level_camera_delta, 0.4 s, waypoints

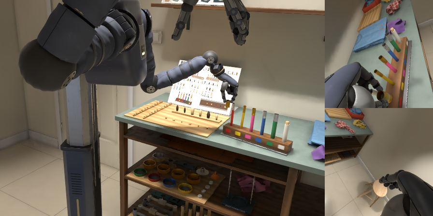R 88 62 598, 0 100 0, 100 0 -9, 96, tips 15 -12 123, 21 106 124, 4 106 125, -13 107 122, -28 104 102. L 335 449 1427, -1 100 0, -100 -1 2, 7, tips 15 -31 125, 15 -61 126, 6 -44 67, -10 -41 59, -21 -41 53. Base. Camera 643, 1 33 94, 100 -3 0

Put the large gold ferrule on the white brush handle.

R500500500 L627482428500508499493t501492498i501508498m500500500r500500501l500500501 B500500500
